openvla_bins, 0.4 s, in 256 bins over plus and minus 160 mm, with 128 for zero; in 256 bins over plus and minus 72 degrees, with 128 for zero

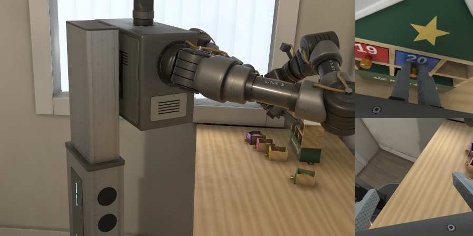R 274 -88 1417, -51 37 78, 79 -16 59, 110. L 466 14 1763, 78 60 14, -7 32 -95, 12. Base. Camera 693, 4 -95 -32

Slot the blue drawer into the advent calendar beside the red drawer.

128 127 129 128 128 128 255 92 129 127 128 128 128 79 128 128 128
